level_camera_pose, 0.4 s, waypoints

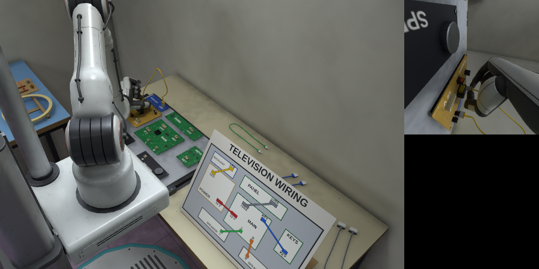R -237 907 1227, 63 50 60, -66 -8 75, 2, tips 25 49 155, 26 81 157, 9 64 89, -14 62 79, -31 59 72. Base. Camera 967, 0 67 74, 100 0 0
R441727557563550560434492575002t500500500i500500500m500500500r500500500l500500500 B500500500

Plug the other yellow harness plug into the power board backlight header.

R441728557563550560434492575000t500508497i501492495r500499500l501501500
